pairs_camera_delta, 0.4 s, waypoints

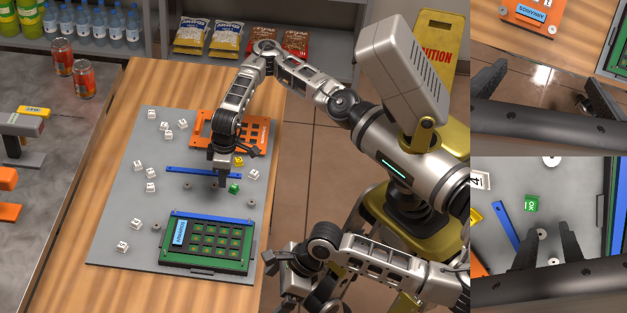R -33 60 1914, -3 71 70, -12 69 -71, 30. L 77 294 1468, -46 62 63, 3 -70 71, 110. Base. Camera 1472, 3 -71 -70

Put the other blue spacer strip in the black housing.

R: position x=-13 y=-55 z=+64 rotation rx=+0.5 ry=-0.3 rz=-0.5 | L: position x=+0 y=+0 z=+0 | base forward=+0 left=+0 turn_left=+0.0
